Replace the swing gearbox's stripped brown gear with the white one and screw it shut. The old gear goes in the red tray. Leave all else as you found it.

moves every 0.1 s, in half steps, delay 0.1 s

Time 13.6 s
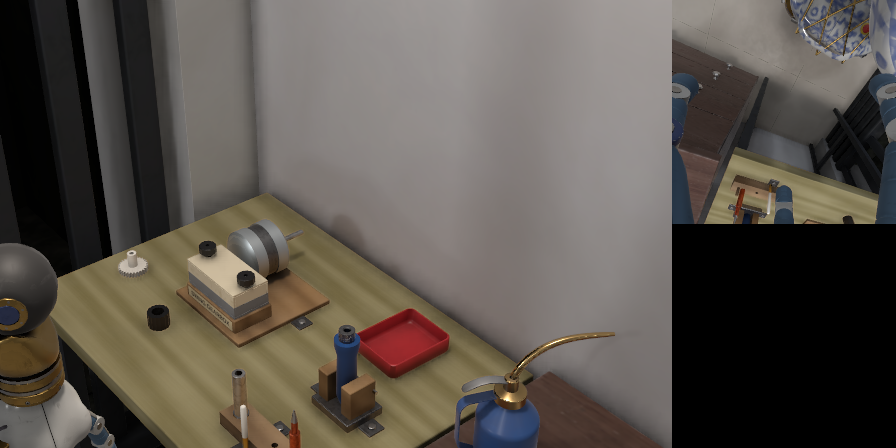C533 R433694430500600500444500583142t500418647i571541647m429541647e361595418

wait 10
B503500500
B510500500
B519500500
B528500500
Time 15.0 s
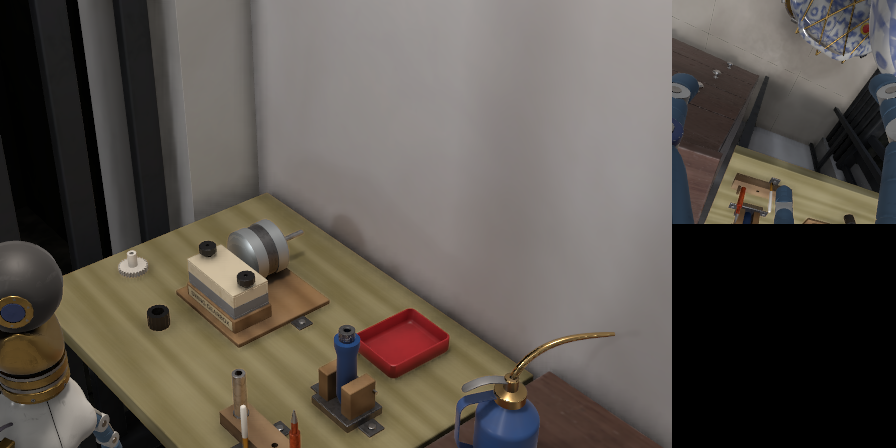C533 R435694431501600500444500583142t500418647i571541647m429541647e362595419

B536500500
B542500500
B546500500
B547500500
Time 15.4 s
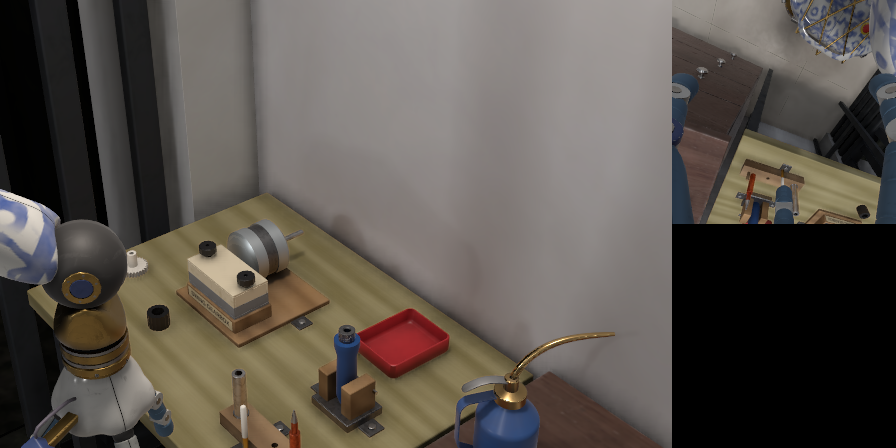C533 R450694441501600500444500583142t500418647i571541647m429541647e378595430

B546500500
B541500501
B536500501
B530500500
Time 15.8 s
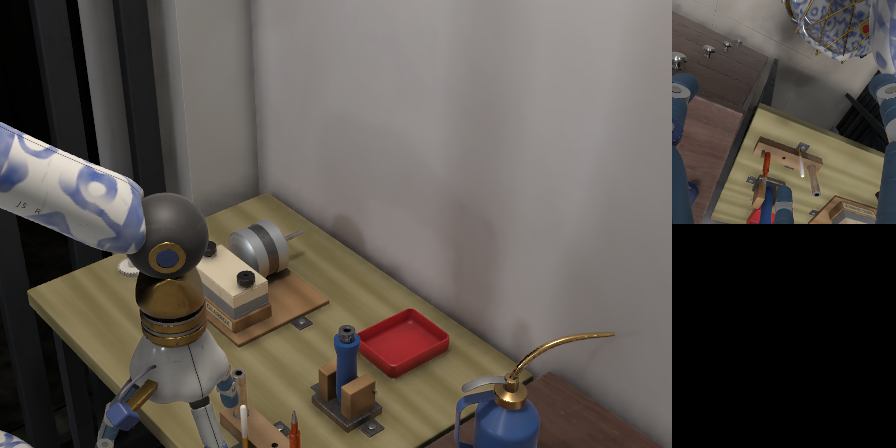C533 R463694450500600500444500583142t500418647i571541647m429541647e390595437

B521500500
B510500500
hold
hold
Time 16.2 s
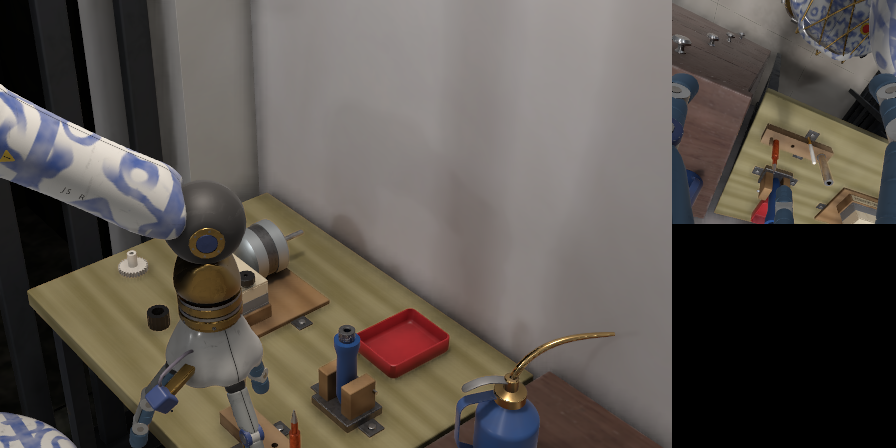C533 R470695454500600500444500583142t500418647i571541647m429541647e398595443

hold
hold
R499500518t500503500i497499500m503498500
R499498540501498502500t500509500i493496500m507496500
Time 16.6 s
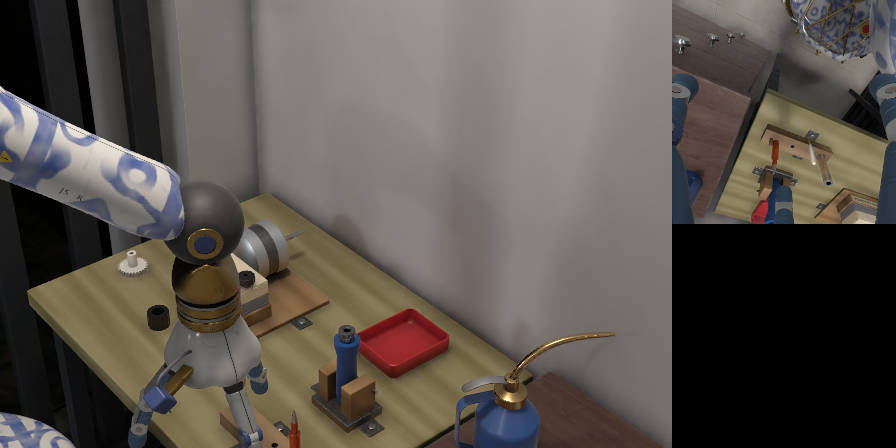C533 R469694454500600500444500583142t500418647i571541647m429541647e397595443

R496496568t500512500i490494500m510494500
R494496588500496500500t500510500i491495500m509495500
R493496600t500501501i496497501m504498501
R495494605500496500500t500513502i481489502m519489502
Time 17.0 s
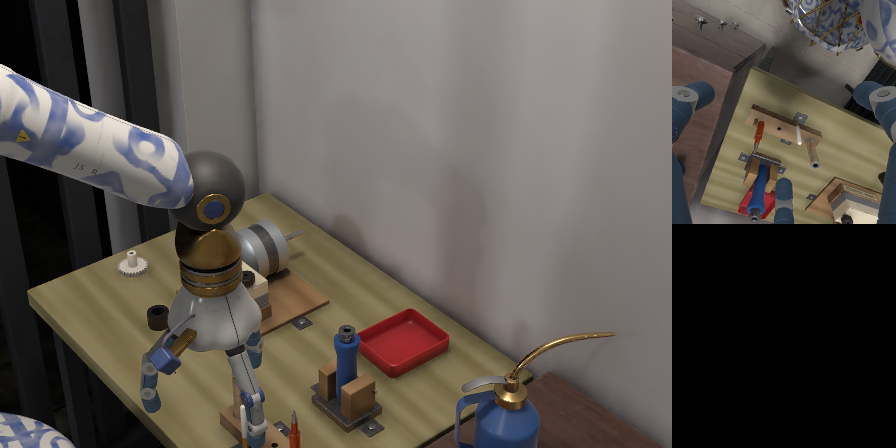C533 R468694470500600499443501582122t500431647i559534647m441534647e399595445

R495494605t500498499i499499499m501499499
R494494606503496501500t500499498
R494494606t500496498
R495492605502496499500
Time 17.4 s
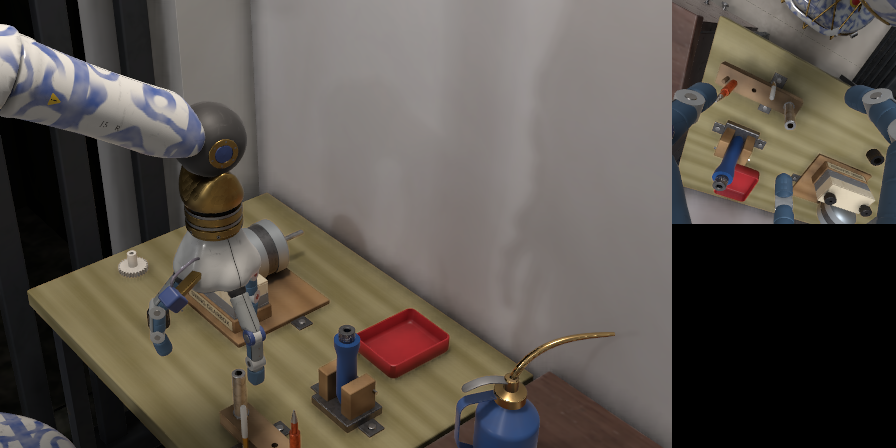C533 R467693492500600499441500580115t500432647i556532647m444532647e403595454

R495492605t500501500
R494494606502496499500
R495494604
R496492603503496501500
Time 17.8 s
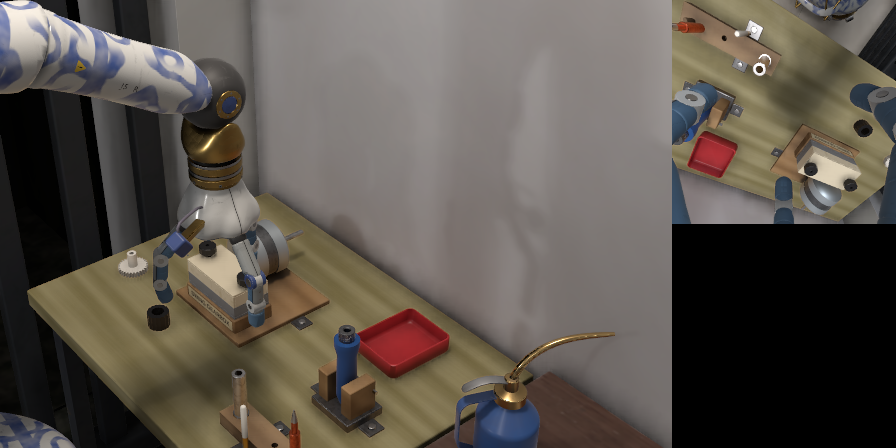C533 R466691514500600499439501579118t500433646i558533646m442533646e407597465

R496494601
R495496590502496499500
R497496570
R497496547502498499500
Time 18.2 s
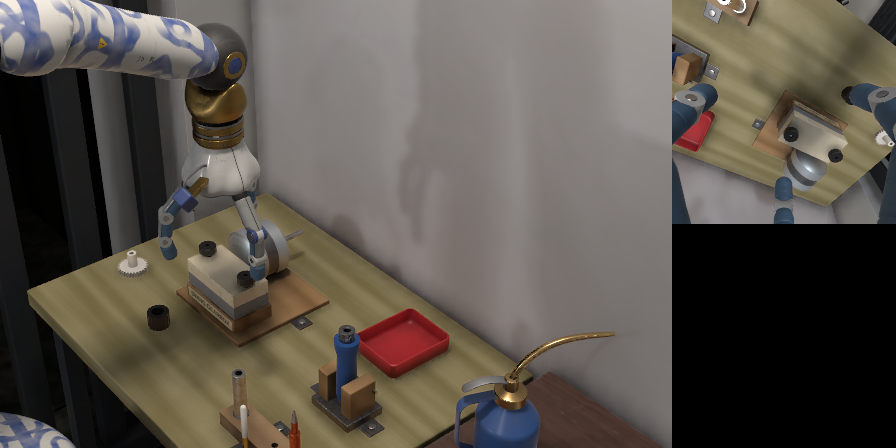C533 R465690534500600499437501578118t500433647i558533646m442533646e411601477

R499498522
hold
hold
hold
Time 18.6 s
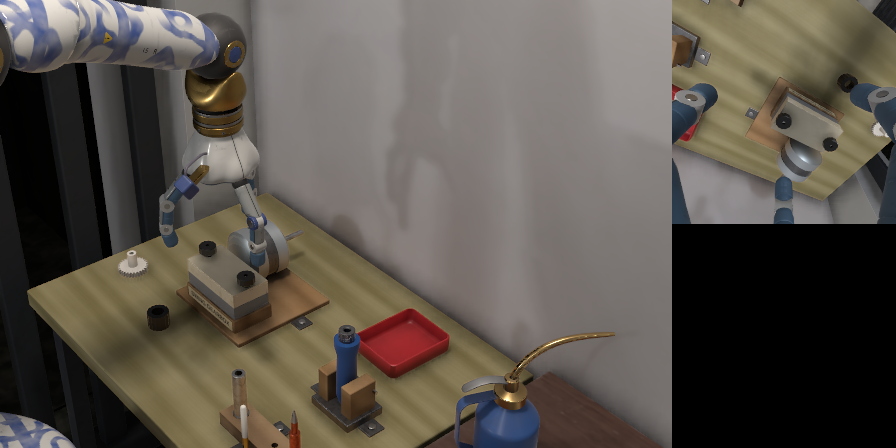C533 R464690538500600500436500577118t500433647i558533646m442533646e412603481

hold
R505510511500524500500t500504500i497498500m503498500
R509522524500552500500t500509500i492496500m508496500e503516536
R513534534500576500500t500512500i489494500m511494500e502524548
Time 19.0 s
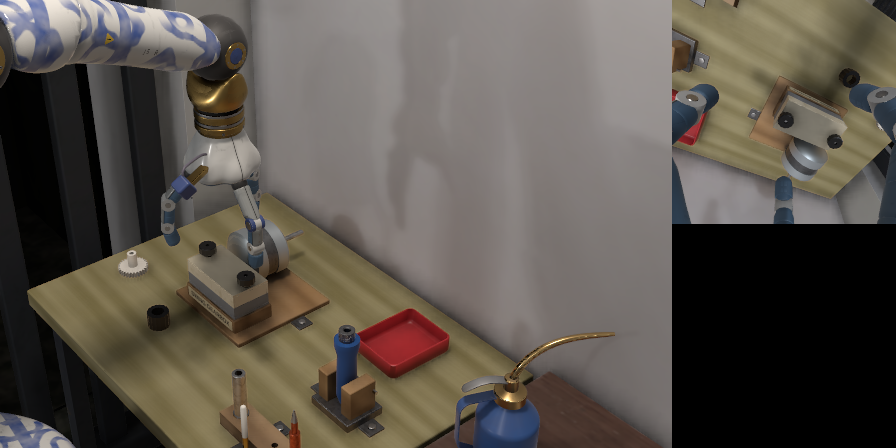C533 R465691540500600500446500584114t500435647i556532646m444532646e413603481

R514542535500590500500i489494500m511494500
R514546535500598500500t500505500i489494500m511494500
R512546532500596500500t500504500i489494500m511494500
R509540524500580500500t500505500i489494500m511494500
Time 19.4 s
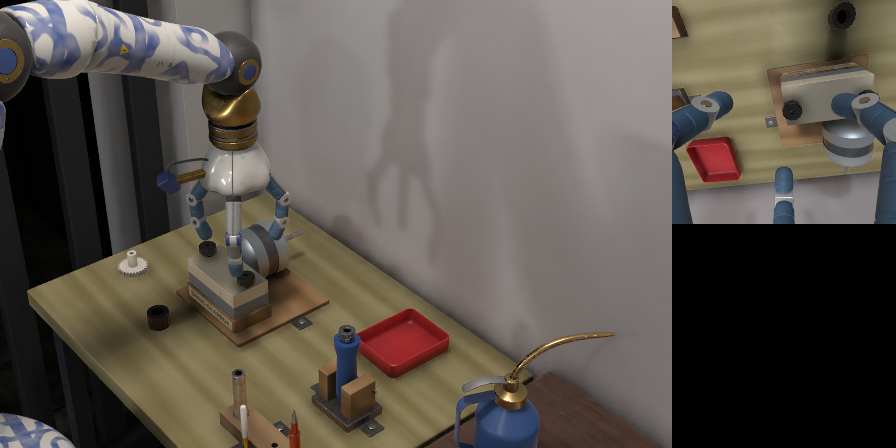C533 R468700547500600500508500600086t500446647i543525646m457525646e414609492

R508532518500558500500t500507500i490494500m510494500
R504518509502532499500t500509500i490494500m510494500
R502506504502512499500t500512500i490494500m510494500
Rt500512500i491494500m509494500
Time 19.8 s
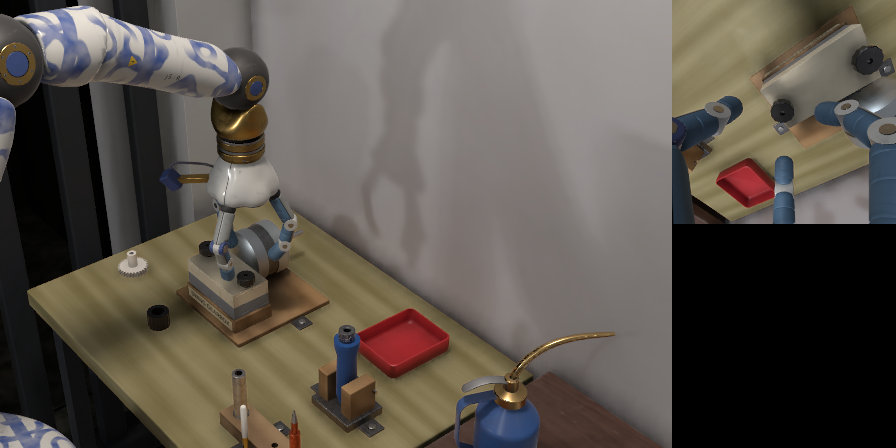C533 R469706551500600500543500590061t500455647i530518646m470518646e414614498

Rt500512500i496498500m504498500
Rt500512500i496498500m504498500
R499506498t500502499i496497499m505498499
R498514496t500501500i500499500m501500500
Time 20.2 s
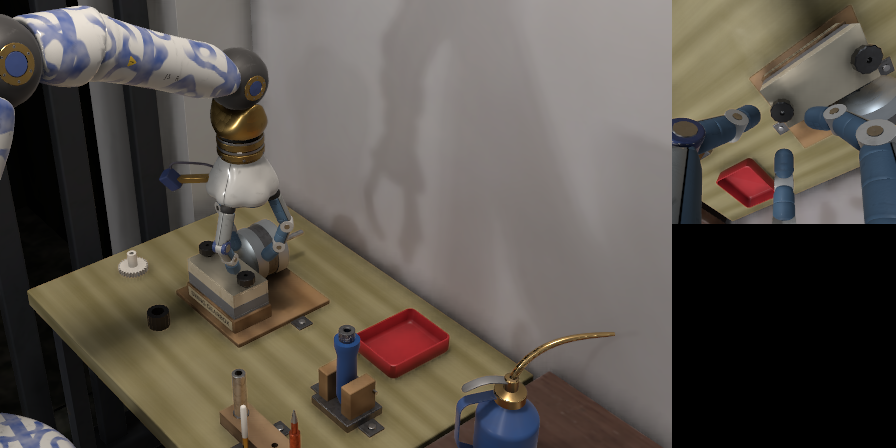C533 R469706551500600500543500590040t500471647i524514646m476514646e414614498

R498522496t500501500i499500500m500499500
R499528498t500508498i493496497m507496497
R500528500t500503500i500500501m500500501
R500522500t500502500i497499500m503499500
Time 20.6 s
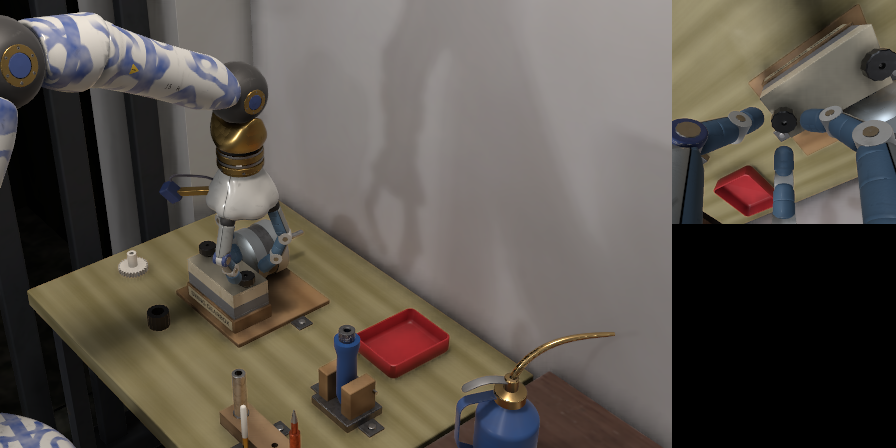C533 R469711550500600500543500590031t500474645i519511645m481511645e415614499

R499514498t500499501i503502501m496502501
R499510498i500500501m500500501
R500508500t500504501i497498501m503498501
hold
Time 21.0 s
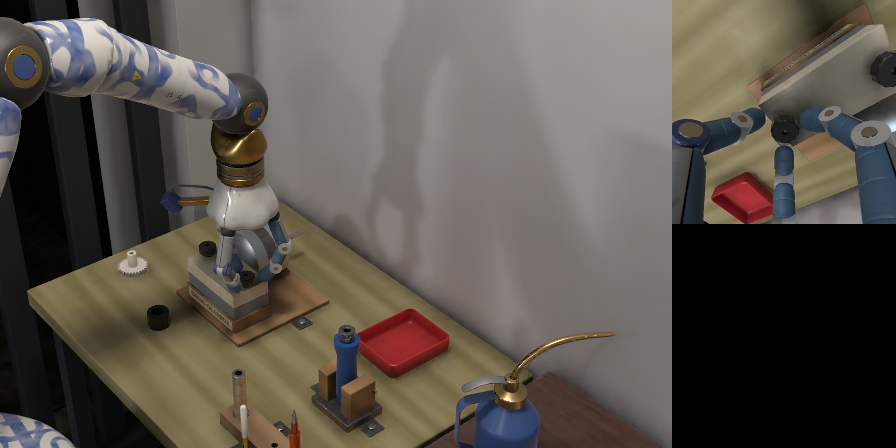C533 R469714550500600500543500590033t500474646i521512647m479512647e415615500

Rt500505500i495497500m505497500
R500500500t500506500i495497500m505497500
Rt500506500i499499500m505497500
Rt500505500m501499499
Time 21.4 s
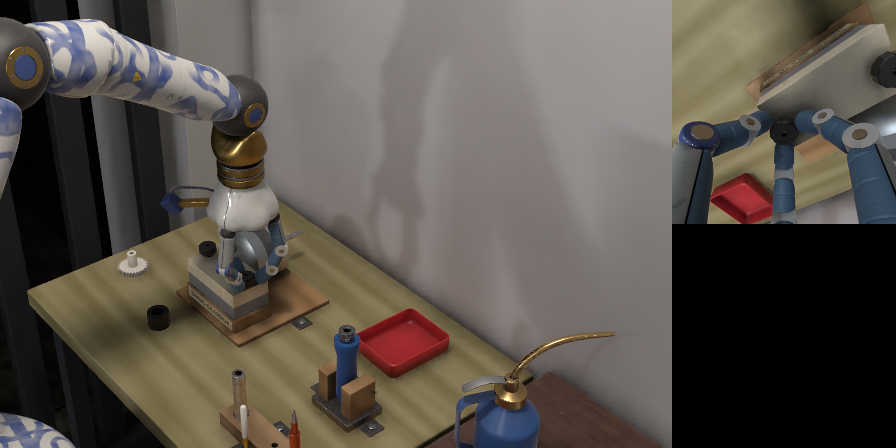C533 R469714550500600500543500590022t500481647i517510648m484509648e415616500

Rt500503498i494497497m505497497
R500500500500498500500t500508496i486492493m512493493
R500500500500482500500t500513493i480488489m519489489
R500500500500458500500t500515493i479488488m521488488e502498499
R501498497500428500500
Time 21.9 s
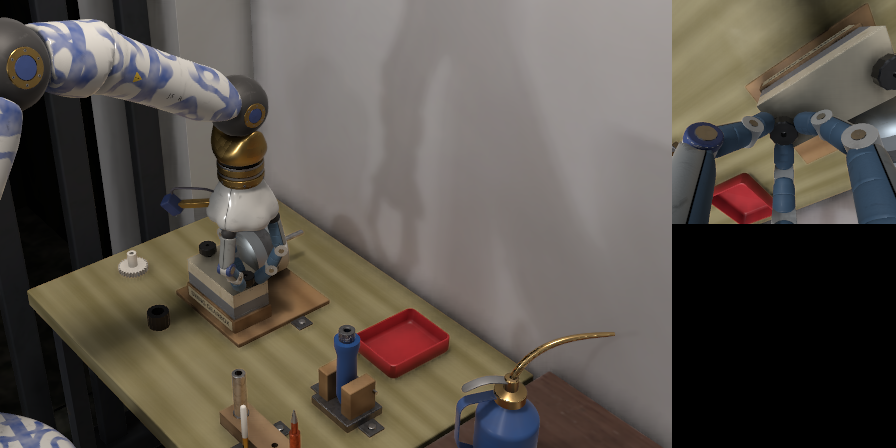C533 R469714550500600500535500594018t500483646i515509647m485508647e416616500

R499498498500402500500i481488488
R499498498500386500500
R500498500500384500500i481487488
R500498500502384499500
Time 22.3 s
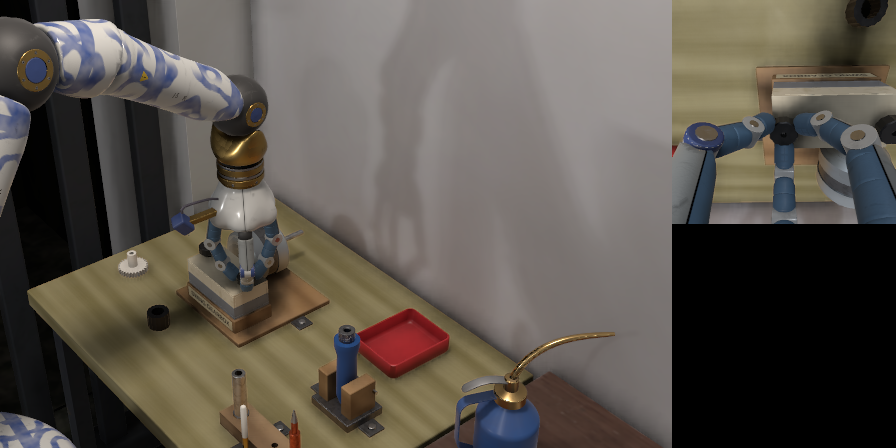C533 R469714550500600500465500594018t500483646i514510647m485509647e420614497

R502498499502386499500
R501498497500384500500e518498485
R501498497500384500500
R502498499501384502500
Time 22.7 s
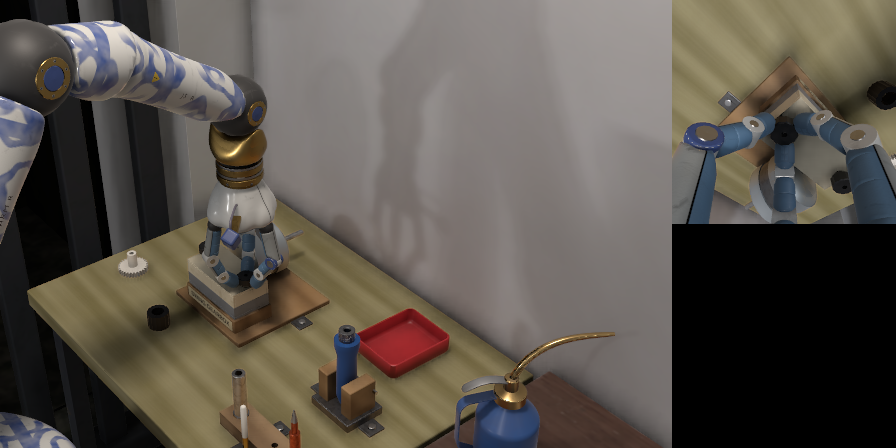C533 R469714550500600500412500547018t500483646i514509647m486509647e423614494

R502498499501386502500
R500498500500404500500
R500498500502428499500
R500498500502456499500
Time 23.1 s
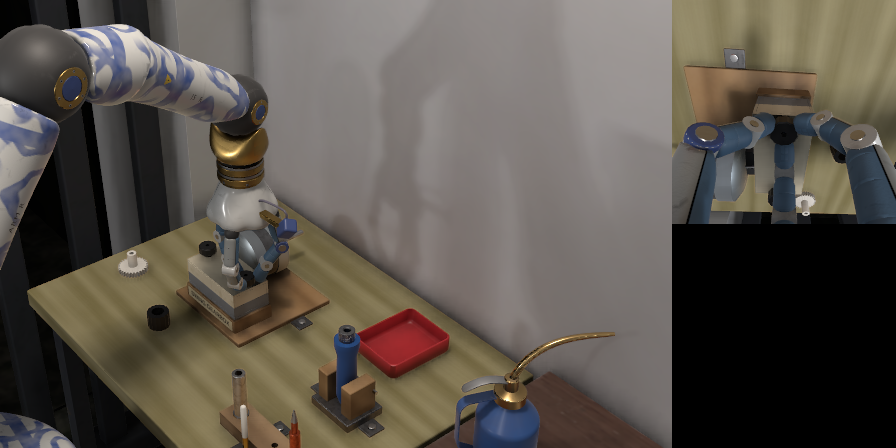C533 R469714550500600500404500471018t500483646i514509647m486509647e428614491

hold
hold
Rt500513494i484489491m517490490
Rt500505498i493495497m507496497
Rt500499500i501500500m499500500
